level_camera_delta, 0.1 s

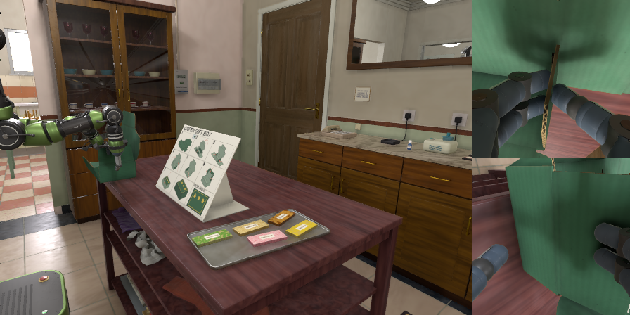R -543 321 1262, -37 70 60, -45 -71 55, 72, tips 0 -45 146, 12 44 147, -12 44 147. L -670 379 1517, 47 87 17, -53 12 84, 0, tips 0 7 144, 12 -7 147, -12 -7 146. Base. Camera 431, 0 24 97, 100 -1 0

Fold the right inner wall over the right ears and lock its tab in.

R483509521500500500501t500500500i500501500m500500499 L500507500499500502501t500490496i500518490m500511497
